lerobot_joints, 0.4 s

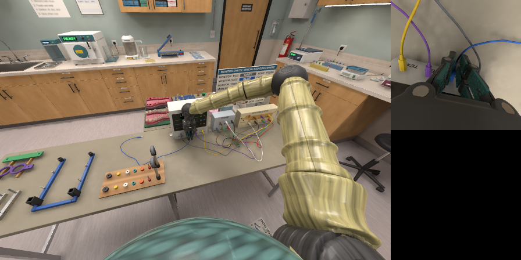R joints 108 34 51 99 -82 -58 60, 779 -167 859, 8 -1 -100, 3 100 -1, 12. Torso joints 659. Base. Head -16 42. Camera 129 -23 1515, 72 -21 -67, -28 -96 0
{"j1.pos": 108.2, "j2.pos": 34.5, "j3.pos": 50.5, "j4.pos": 99.0, "j5.pos": -82.4, "j6.pos": -57.9, "j7.pos": 59.9, "grip.pos": 10, "t1.pos": 659.4, "forward.pos": 0.0, "left.pos": 0.0, "turn_left.pos": 0.0, "pan.pos": -16.1, "tilt.pos": 41.9}

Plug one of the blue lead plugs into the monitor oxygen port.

{"j1.pos": 108.2, "j2.pos": 34.3, "j3.pos": 50.5, "j4.pos": 98.4, "j5.pos": -83.0, "j6.pos": -57.4, "j7.pos": 60.0, "grip.pos": 0, "t1.pos": 659.4, "forward.pos": 0.1, "left.pos": 0.0, "turn_left.pos": 0.0, "pan.pos": -15.9, "tilt.pos": 41.9}
